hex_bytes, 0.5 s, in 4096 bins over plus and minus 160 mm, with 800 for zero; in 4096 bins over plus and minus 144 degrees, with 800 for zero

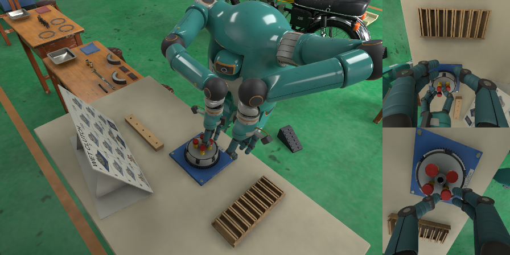R 81 735 640, 0 100 0, 47 0 88, 22, tips 0 -20 146, 12 19 147, -12 19 146. L 160 643 511, 1 100 0, -76 1 -65, 27, tips 0 23 145, 12 -22 146, -12 -22 146. Base. Camera 848, 1 72 69, 100 -1 0

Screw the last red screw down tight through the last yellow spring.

7FB7F8831802801687D26800800800800800800800800800800800800800800800C7E800800800800800800800800800800800800
